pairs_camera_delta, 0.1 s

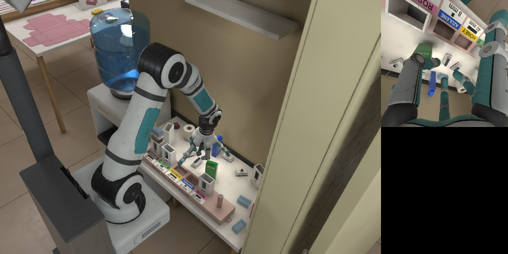R 44 109 1400, -12 65 75, -34 -74 58, 38, tips 0 -27 146, 109 -35 133, 16 22 146, -16 22 146, -109 -35 133. Base. Camera 1185, 3 -74 -68

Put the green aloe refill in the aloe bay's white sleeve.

position x=+27 y=+6 z=-5 rotation rx=+0.5 ry=+14.1 rz=+16.1 grip=+4 thumb thumb_x=+0 thumb_y=-2 thumb_z=+1 index index_x=+4 index_y=-2 index_z=-4 middle middle_x=+1 middle_y=+1 middle_z=+1 ring ring_x=-1 ring_y=+2 ring_z=+1 little little_x=-3 little_y=-1 little_z=-3
